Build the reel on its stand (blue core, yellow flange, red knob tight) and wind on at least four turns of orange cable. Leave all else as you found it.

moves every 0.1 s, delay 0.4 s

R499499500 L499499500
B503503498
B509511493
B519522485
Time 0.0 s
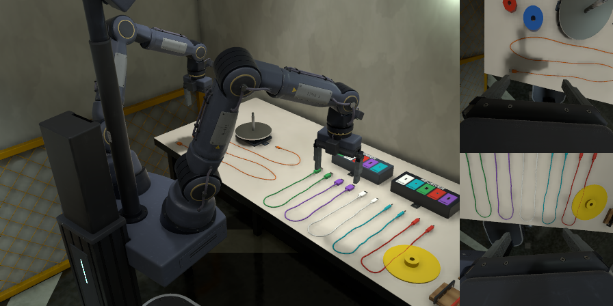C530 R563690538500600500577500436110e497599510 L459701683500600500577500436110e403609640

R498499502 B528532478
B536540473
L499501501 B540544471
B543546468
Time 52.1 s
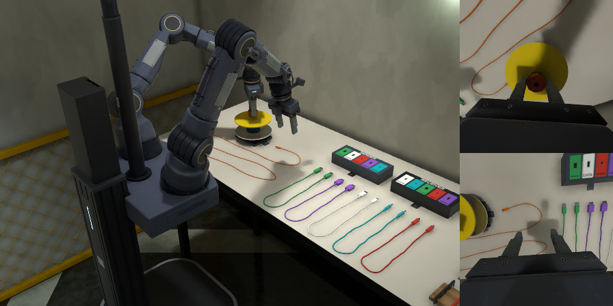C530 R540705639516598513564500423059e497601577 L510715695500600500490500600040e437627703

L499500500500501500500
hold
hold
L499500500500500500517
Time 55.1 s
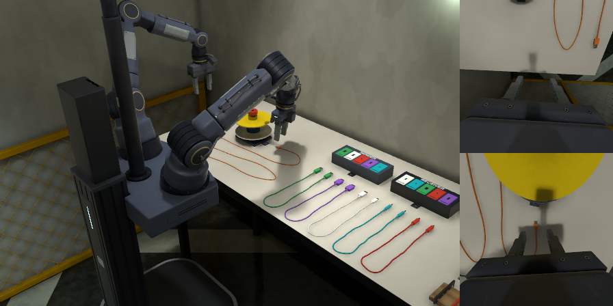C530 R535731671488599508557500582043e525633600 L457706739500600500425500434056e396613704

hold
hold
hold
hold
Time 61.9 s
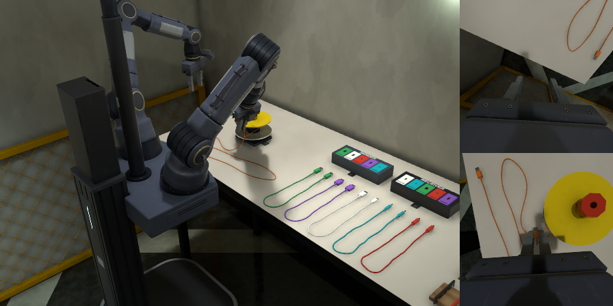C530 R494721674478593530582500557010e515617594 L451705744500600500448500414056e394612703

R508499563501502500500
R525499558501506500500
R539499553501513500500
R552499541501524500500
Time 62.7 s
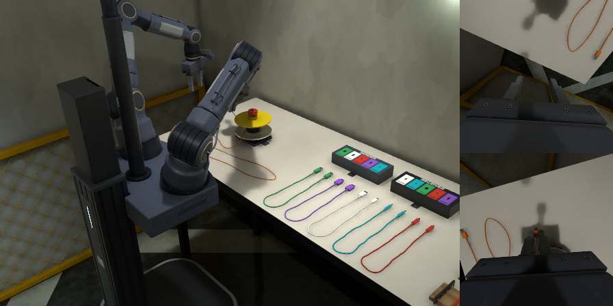C530 R491721721482593532589501546010e504633628 L451705744500600500448500414056e394612703

R562498470500549500500
R551499459500547500500
R540498453500544499500
R529495452500539499500
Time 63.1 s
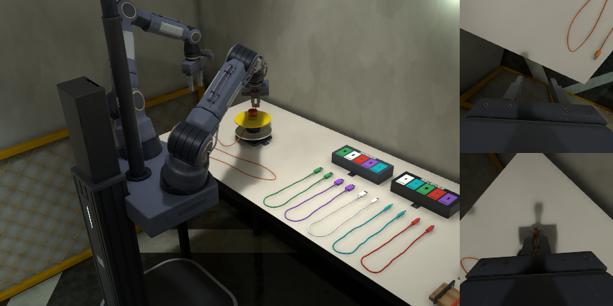C530 R518721726505593537599500486010e501637633 L451705744500600500448500414056e394612703

R521491453500537500500 L501499497500500500478
R520488446499541500500 L510499488500502500500
R522486438499546500500 L520499477499503499500
R524484432500550500500 L531499465498505499500
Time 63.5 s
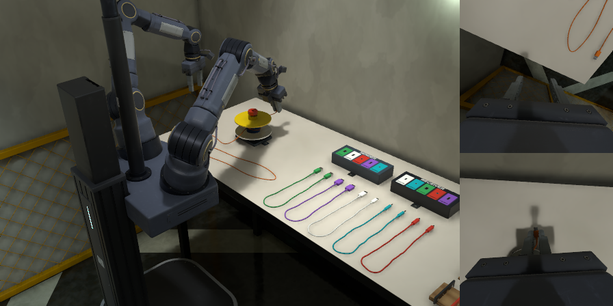C530 R538721709527593526570500428010e496630631 L451705744500600500448500414056e394612703

R523484433500550500500 L537499458497506498500
R521485434499550500500 L540499455497506498500
R520484433499550500500 L541499454497506498500
R519484434499548500500 L541499454497506498500
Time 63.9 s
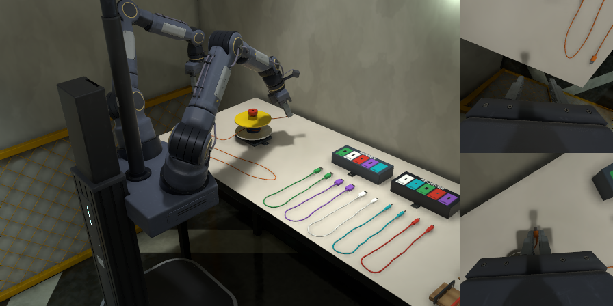C530 R548716687537593506515500401010e489622628 L457705738501600499446499416045e395612703

R519484433499546500500 L542498453497506498500
R519484436500536500500 L541498453497506497500
R520483435500526500500 L541498453497506497500
R520484437500514500500 L540498454497506497500
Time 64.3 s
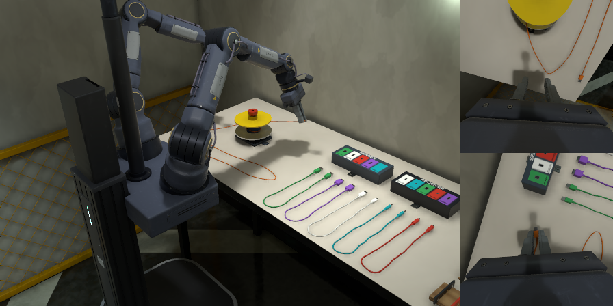C530 R557709660532593480447500415010e487618625 L474705720503600494438497421034e403612703

R521484439500506500500 L540498454497506498500e533512498
R522484439 L539498454497506497500e534513496
R523483438 L539498453497506497500e536513492
R523483439499500500500 L539498452498506497500e537512489
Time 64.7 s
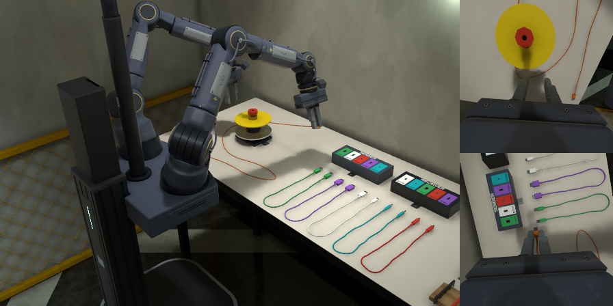C530 R566703633519593468414500449010e492616619 L492705702505599490432496427034e415615703

R523483439 L539498453498506497500e537514486
R524483436 L540498453497506497500
R522484438 L539498453497506497500
R522483439 L538497454497506497500
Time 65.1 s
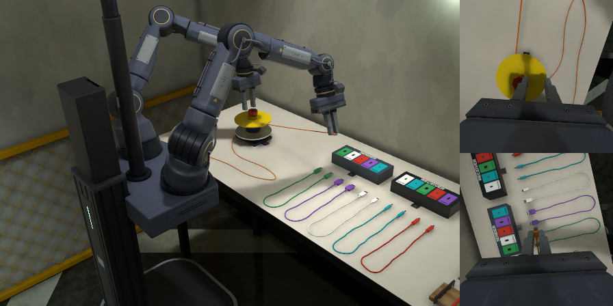C530 R576696609517593468413500451010e497610607 L509704683508599485425496434034e429619701

R522483439 L538498454498506496500
R523483438 L539498453498506496500
R522483439499500499500 L538498454498506496500
R521484443 L534498459497505497500
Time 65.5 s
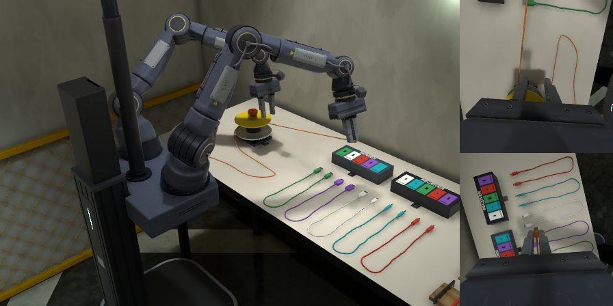C530 R586690583517593467412499452010e502608595 L526704664509598481420496441034e445625694

R519485449 L529498465498504497500
R514488459 L521498475499503497500
R510491470 L514498483499503498500
R504494485 L506499492
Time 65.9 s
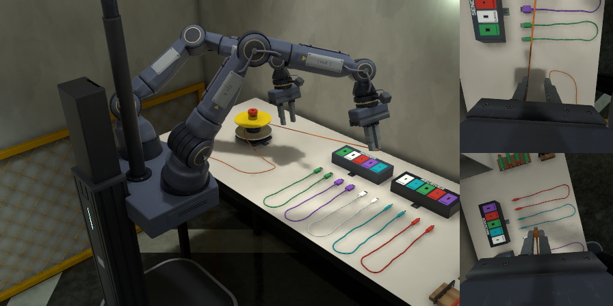C530 R597683558518593467412499452010e509610584 L543703645512597477415498448034e460633682

hold
hold
hold
hold
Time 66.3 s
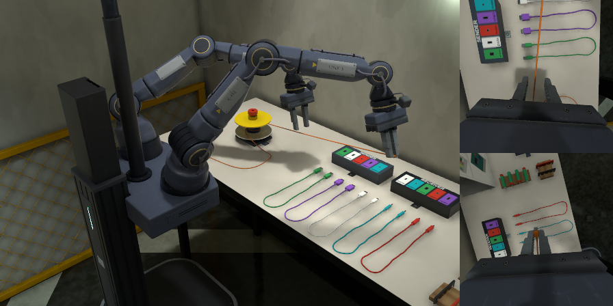C530 R603679543518593467412500452010e515614577 L552703635513596475412499452034e468640672

hold
L498499501
L497499502
hold
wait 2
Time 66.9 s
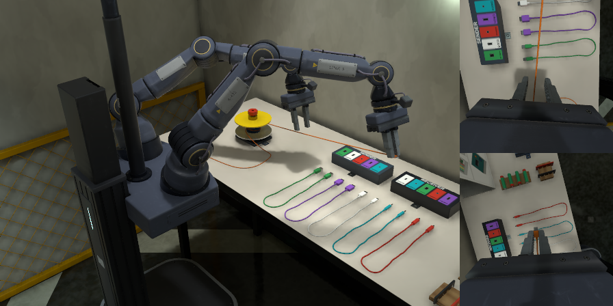C530 R603679542518593467412500452010e516615577 L552703635514596474412500452034e468640671

hold
L499507497
L500516495
L501518494
L501513496
L499507498
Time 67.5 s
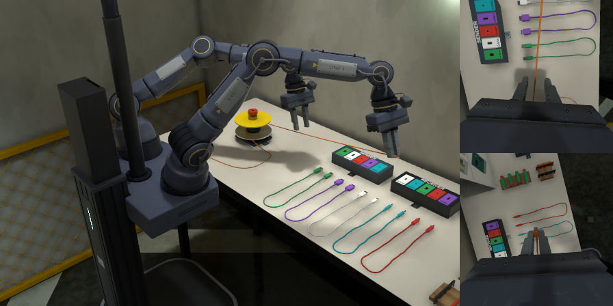C530 R603679542518593467412500452010e516615577 L552703635514596474412500452034e468640672

hold
hold
L499499500500500500466
hold
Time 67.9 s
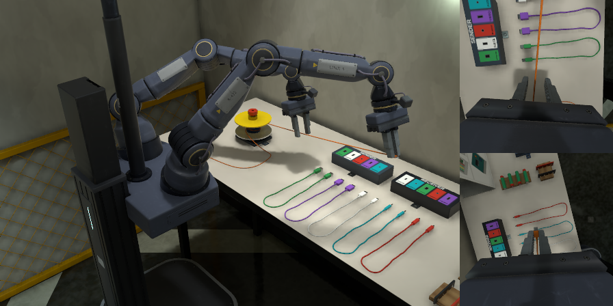C530 R603679542518593467412500452010e516615577 L552709633513596474412500452034e470643671

hold
hold
hold
hold
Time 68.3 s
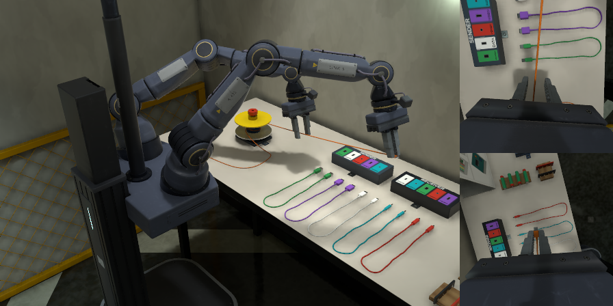C530 R603679542518593467412500452010e516615577 L553710633513596474412499452034e470643671

hold
hold
hold
hold
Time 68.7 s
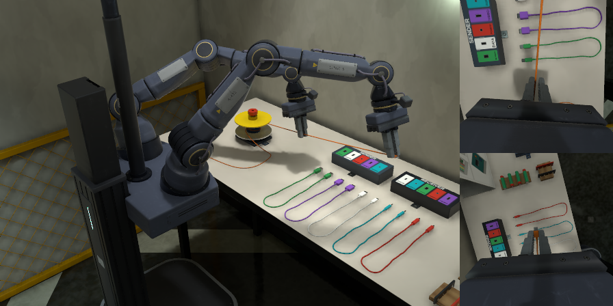C530 R603679542518593467412500452010e516615577 L553710633513596474412499452009e470643671

R492498499500498500500 L485500494499500499500
R484497499500495500500 L469500489497500498500
R474495502500493499500 L454500486496500497500e475473529
R468495505500492500500 L446500487495500498500
R464495511500491500500 L441501491495500498500
R463495516500491500500 L440501495494500498500
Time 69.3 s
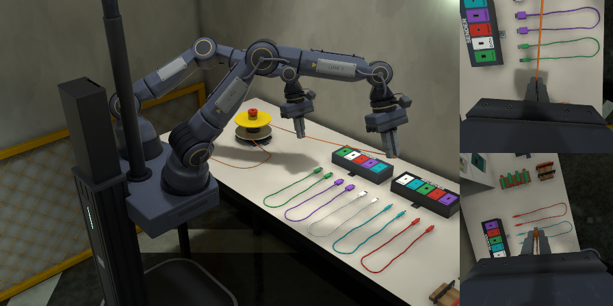C530 R602679542518593467413499450010e515614576 L549710631514595474412500452003e469642672

R461495522500491500500 L441501500494500498500
R459495527500492501500 L440501505495501498500
R459495531500493501500 L442502510495501498500
R459496534500493500500 L443503514495500498500
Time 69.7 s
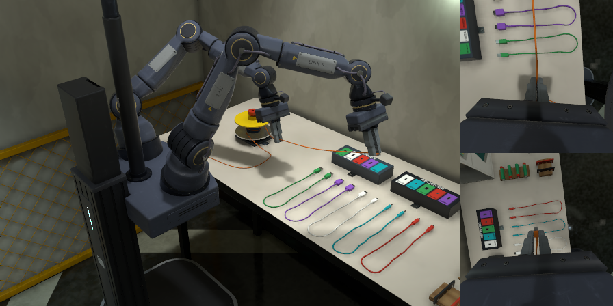C530 R589677545523592470420500440010e502604573 L528711626519593467413501452003e456629683

R459496539500493500500 L444503520494500498500
R460495542500493501500 L447501523495501498500
R462494546500494501500 L451501528495501498500
R464493547500495500500 L456501531496500498500
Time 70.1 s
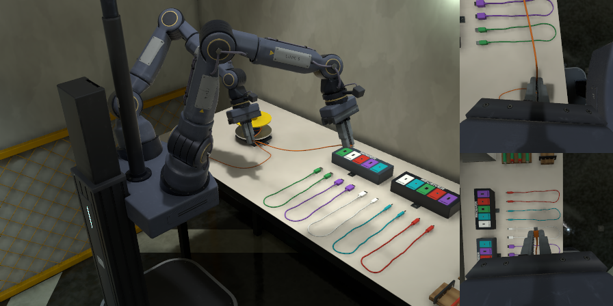C530 R572676556526592472428500431010e485597562 L504712628522589460412500452003e440620693

R466493548500496500500 L460501536496500498500
R469493549501497500500 L463501538
R470493551501498501500 L467501543498500500500
R470493551 L470501546499500500500
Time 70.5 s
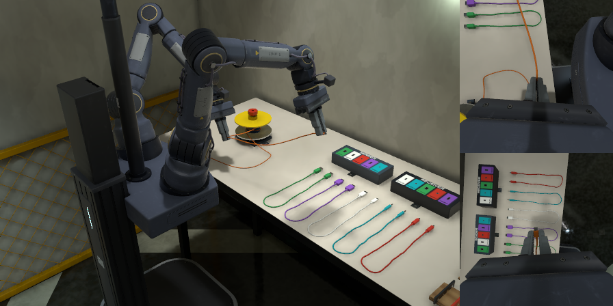C530 R556674574529592475435499424010e477598547 L482712638525585454412500452003e420617703

R471493549500501500500 L475501550e450512508
R472494547500503500500 L480501553
R473495546500504500500 L486501558
R476497544500506500500 L492501558
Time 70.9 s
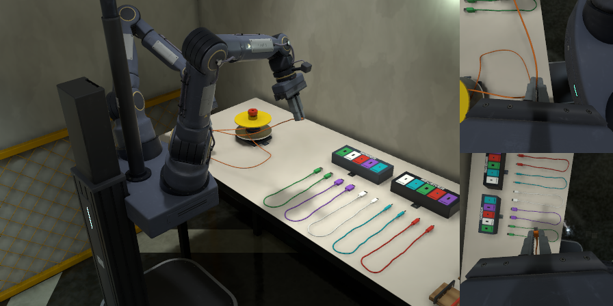C530 R543671594529593476438500422010e477598548 L467713655527583451412500452003e396619711

R481499541501507500500 L499501558
R486500539501508501500 L505501558
R492500536501508501500 L512501556
R496500533500509500500 L519501554
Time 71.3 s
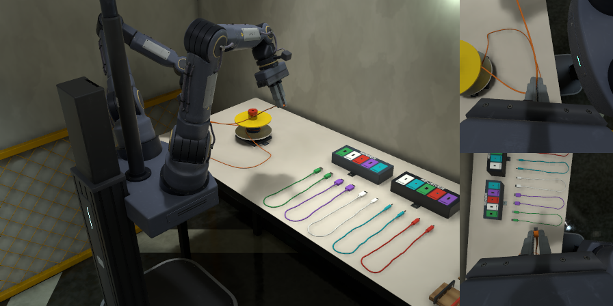C530 R531669614529592474434499425010e478595560 L460713677527583451412500452003e378624713

R501501529500510500500 L526501550
R505501526500510500500 L531500546
R510501522501510500500 L538500541
R514501518501510499500 L543500537
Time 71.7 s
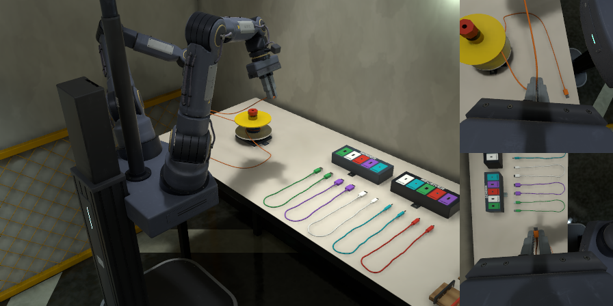C530 R526669630525593472426499433010e477595577 L462714702527583450412500452003e375632717

R518501513500510500500 L549501531
R521501508500510500500 L552501525e552528508
R524501501500511500500 L556500517
R527501496500510499500 L557500509
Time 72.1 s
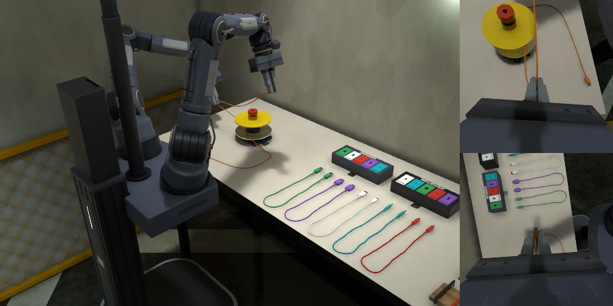C530 R528669641521593468417500445010e478597592 L476714721527583450412499452003e387641725

R531501490501508500500 L557501500
R535502484501507500500 L559501493501500499500
R539505476500505500500 L556501484502499498500
R541507470500504499500 L553502476502498496500
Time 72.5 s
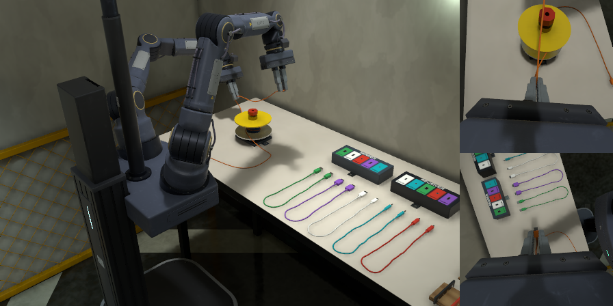C530 R537670645515592465409499458010e482601602 L497715732526583450412499452003e408652729

R541509463 L549502469502498496500
R539511458 L542502463
R535512454 L534502458502500500500
R531513452500499500500 L526502455502500501500
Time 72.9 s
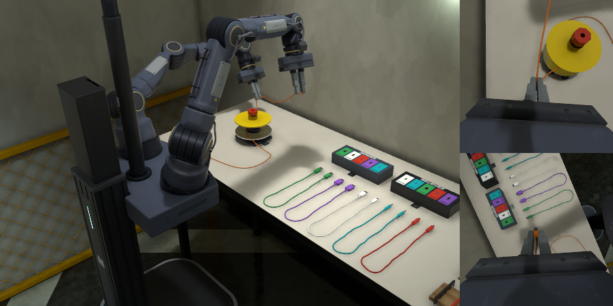C530 R553672638512593464406499466010e489605604 L521716729528583452412501452003e432660723

R526514449500498500500 L518502451502500503500e517498486
R520514448500497500500 L509502450503501505500
R514514448500496499500 L499503447504501505500
R509515448500495499500 L490503446505501504500
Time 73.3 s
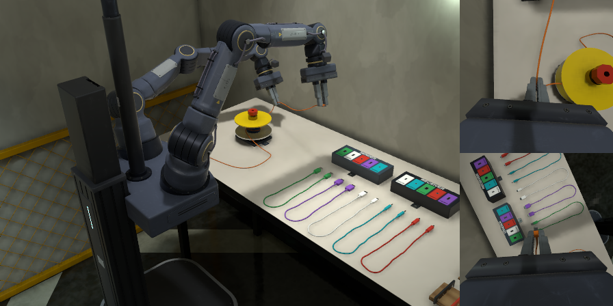C530 R569677621512593464405500468010e497607600 L538717714530584454413504451003e446662715

R499516453500494500500 L479503450505500503500
R493515461500494500500 L472503457505500503500
R489513472500495500500 L471503468504500503500
R489509484500496500500 L476502481502500502532
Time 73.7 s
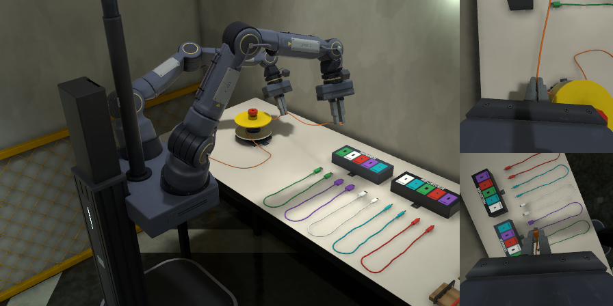C530 R578683600514593465407500463010e501606591 L542719692524588458412500452003e450658711

R492505493 L485501491501500501500
R496501498
hold
hold
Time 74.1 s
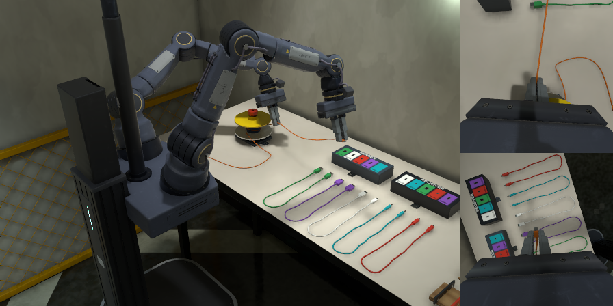C530 R576690585516593466410500456010e499603582 L532720676520591464412500452003e446647710

hold
R499499499 L500498498
R503499497500499500500 L505496489501500500500
R507499495 L510494478502500501500
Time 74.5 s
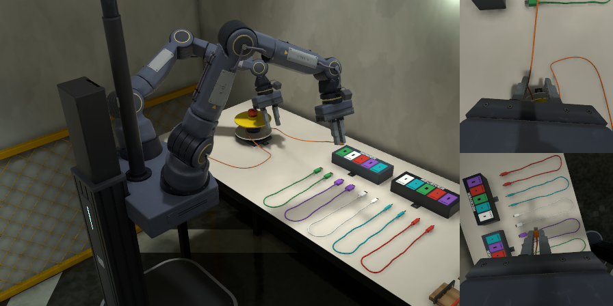C530 R575691584517593466411500455010e498602580 L530721675520591464412500452035e444645710

R510499494500498500500 L516491467503500501500
R509499493 L519489461503500501500e526500473
R509499494500498499500 L521488458503500502500
R507499495 L521488457503500502500
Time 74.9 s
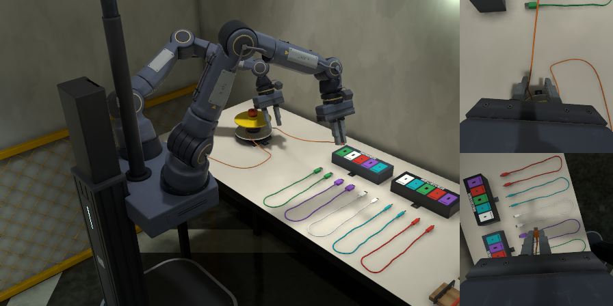C530 R576690583517593466411499454010e498603580 L531720672519592465412500452035e445644709

R505499496 L521488456503500501500
L520488458503500501500
L519489461503500501500
L517491466503500501500
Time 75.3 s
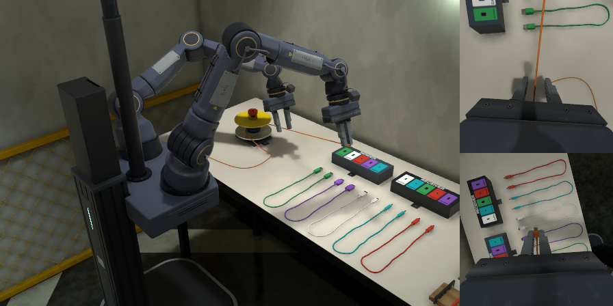C530 R580691581518593467412500452010e500604580 L540715656517594469412499452035e455643698

L512493474
L508495482501500500500
L503497492
hold
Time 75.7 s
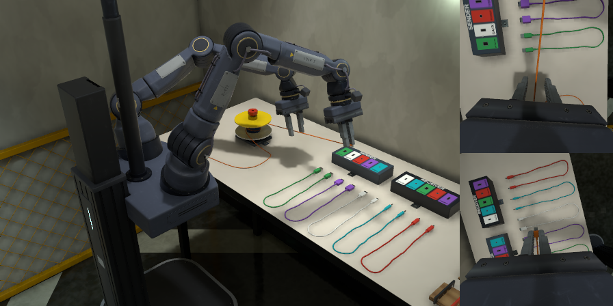C530 R581691581518593467412500452010e501604580 L549711639515595473412500452035e466644682

hold
L499499501500500500466
L499499500
hold
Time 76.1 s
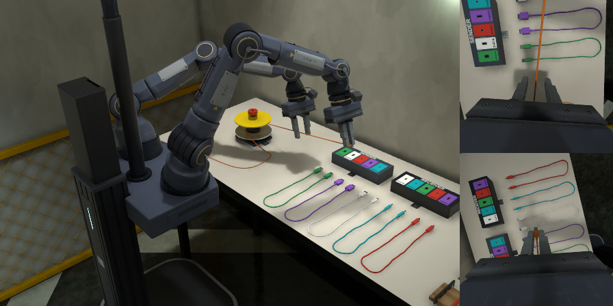C530 R581691581518593467412500452010e501604580 L552710633514596474412500452035e470646673

L498499500
hold
hold
hold
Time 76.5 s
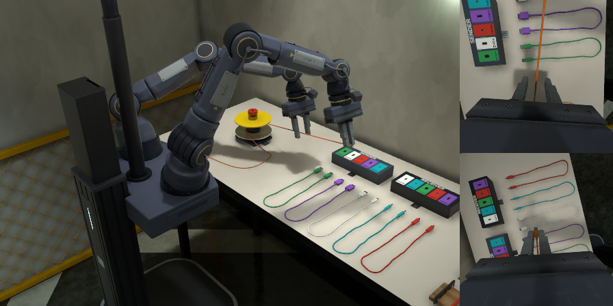C530 R581691581518593467412500452010e501604580 L553710633514596474412500452029e470646673

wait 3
R491498497499496500500 L485500495499500499500
R482498496499492500500 L470501489498500499500
R472497499500488499500 L455500486496500498500e477477530
R466498503500487500500 L446501487495500498500e472475533
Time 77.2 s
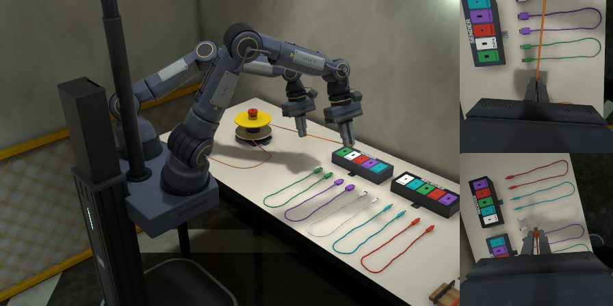C530 R581691580518593467412500452010e501604580 L552710633514596474412500452003e470646673

R462498510500486500500 L441501491495500497500e468475533
R460498516500486500500 L440501495495500497500e466476529
R458498521500487500500 L440501500494500498500e464479527
R456498526500487500500 L441501505494501498500
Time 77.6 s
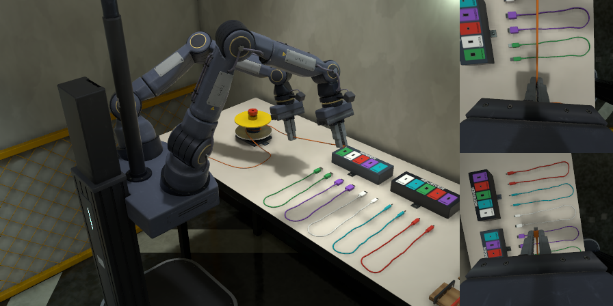C530 R574691580522593470419500441010e496601575 L540710628516594471412500452003e464639680

R455499531500488501500 L442502510494500498500
R454499534500489501500 L443502514494500498500
R453499534500492500500 L446502518495500498500
R452499534500494500500 L447502523495501497500
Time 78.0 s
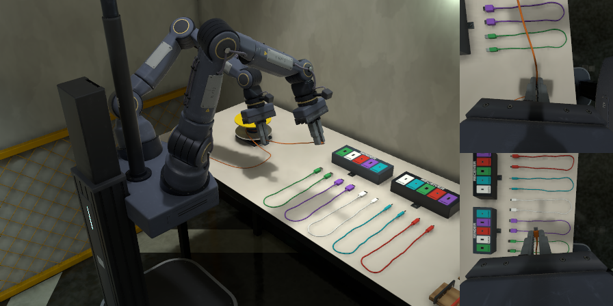C530 R557690586528593475432500427010e485597564 L516711626520591464413500452003e450629692

R453498536500496500500 L450501528495501497500
R456497538500497501500 L455501532495500498500
R459496543500497501500 L458501536496500499500
R463496545500497501500 L462500539497500499500
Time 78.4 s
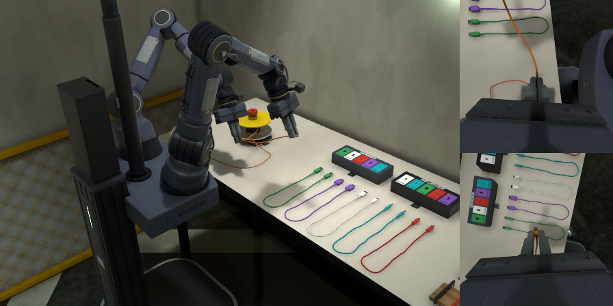C530 R538690600531592479443500418010e480596558 L493712632524587457412500452003e432622702

R467497548 L467500543e439514518
R471497549501498500500 L471501546
R475497552501499500500 L475501551
R478497552501501500500 L480501553
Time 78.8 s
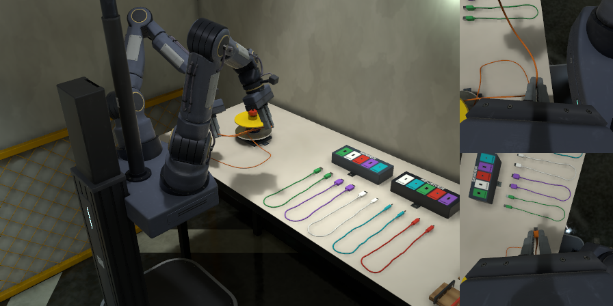C530 R520689616532593480448499415010e479596562 L474713646527584452412500452003e408622712

R482497550500503500500 L486501556500500500500
R486498548500505500500 L492501557
R489500543501509500500 L500501557
R492501538501512500500 L506501556
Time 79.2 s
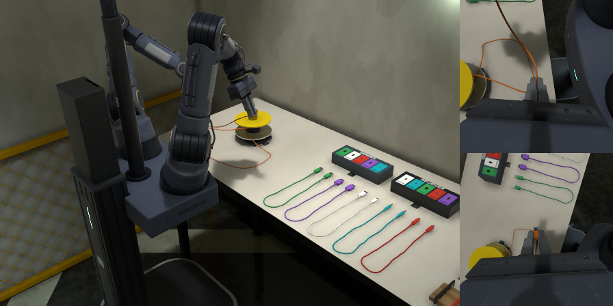C530 R508688637532593480449500414010e478595579 L462713665527583451412500452003e383628717

R497500535501513500500 L513501554
R501500533500514500500 L519501552
R505501531500516500500 L526500551
R509501527500516500500 L531500548e531524517
